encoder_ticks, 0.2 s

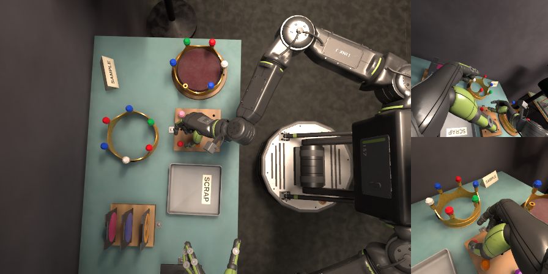R joints 94 27 -97 93 -139 75 -41, 644 -81 108, 49 41 -77, 65 -76 1, 22, tips 15 21 124, 15 73 126, 6 43 74, -10 41 65, -22 39 59. L joints 55 30 2 98 -104 82 -120, 549 194 324, 7 -95 -29, -100 -7 -1, 96, tips 15 12 123, 21 -106 124, 4 -106 125, -13 -107 122, -28 -104 102. Torso joints 361. Camera 568 6 1053, 0 -10 -100, -100 -1 0
3117,2357,943,3106,464,2900,1578,22,15,21,124,15,73,126,6,43,74,-10,41,65,-22,39,59,2672,2386,2067,3160,860,2985,688,96,15,12,123,21,-106,124,4,-106,125,-13,-107,122,-28,-104,102,361

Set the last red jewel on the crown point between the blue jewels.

3079,2347,928,3092,420,2865,1602,22,15,20,124,15,72,126,6,43,75,-10,41,66,-22,40,59,2672,2386,2067,3161,861,2985,688,96,15,12,123,21,-106,124,4,-106,125,-13,-107,122,-28,-104,102,361
